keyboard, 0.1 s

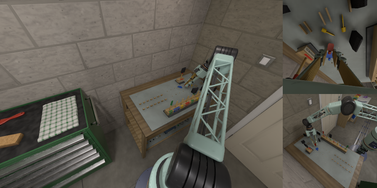R 541 800 985, -47 88 2, -7 -2 -100, 26. Base. Camera 860, 0 70 72, 100 0 0

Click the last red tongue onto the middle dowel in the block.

> a3 r11 s8 k2 e2 l3 x26
